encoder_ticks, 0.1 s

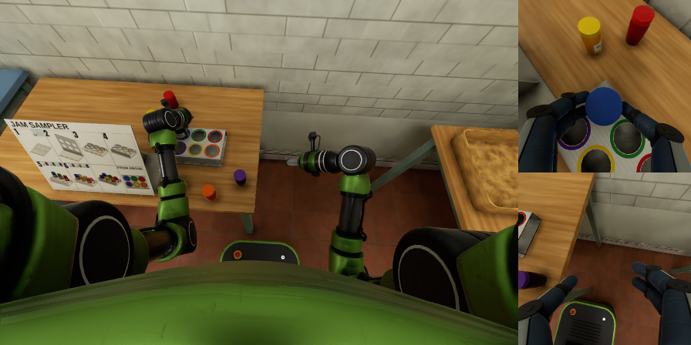R joints 1 -12 134 48 -98 79, 449 -125 167, 53 15 -84, 26 -97 -1, 76, tips 0 -47 145, 12 46 147, -12 46 147. L joints 15 6 105 20 -68 109, 605 365 103, 34 40 -85, 72 -70 -4, 39, tips 0 27 144, 12 -28 146, -12 -29 146. Torso joints 619. Base. Camera 93 4 821, 41 2 -91, 6 -100 0
2062,1906,3574,2596,931,2951,76,0,-47,145,12,46,147,-12,46,147,2216,2115,3240,2281,1278,3283,39,0,27,144,12,-28,146,-12,-29,146,619,0,0,2048

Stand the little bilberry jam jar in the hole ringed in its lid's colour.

2062,1906,3574,2597,931,2951,77,0,-47,145,12,46,147,-12,46,147,2216,2112,3230,2283,1290,3277,24,0,8,138,12,-12,141,-12,-10,141,619,0,0,2048
